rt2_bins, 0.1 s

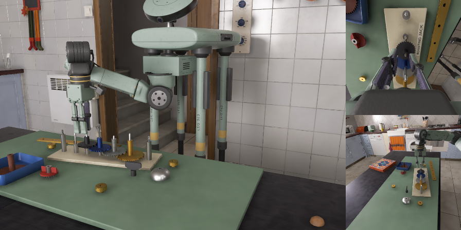R 654 9 123, 0 0 -100, -94 -35 0, 29. Base. Camera 1258 811 395, -79 -57 -24, -58 81 0

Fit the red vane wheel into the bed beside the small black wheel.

0 143 131 127 128 128 128 193 128 128 128
